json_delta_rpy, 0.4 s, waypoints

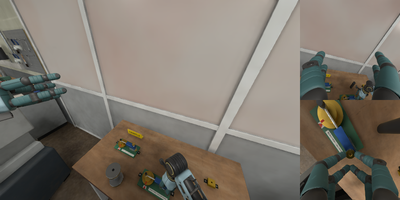R 357 -117 93, 2 2 -100, 50 -86 -1, 17, tips 19 -16 130, 19 18 131, -19 6 130, -19 -6 130. L 428 258 620, 74 -67 -7, -59 -70 41, 112, tips 19 66 131, 19 -66 131, -19 -66 131, -19 66 131. Base. Camera 142 -4 737, 86 -5 -50, -6 -100 0

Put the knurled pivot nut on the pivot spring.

{"right": {"position": {"x": -2.5, "y": 10.7, "z": -0.3}, "rotation": {"roll": -0.1, "pitch": -0.3, "yaw": -32.4}, "grip": 0.02, "thumb": {"thumb_x": 0.1, "thumb_y": 6.7, "thumb_z": -2.0}, "index": {"index_x": 0.0, "index_y": -10.8, "index_z": -3.8}, "middle": {"middle_x": 0.0, "middle_y": -8.7, "middle_z": -3.9}, "ring": {"ring_x": 0.0, "ring_y": 8.3, "ring_z": -3.9}}, "left": {"position": {"x": 0.4, "y": 0.6, "z": -0.2}, "rotation": {"roll": 0.1, "pitch": -0.1, "yaw": 0.0}}, "base": {"forward": 0.1, "left": -0.1, "turn_left": 0.0}}
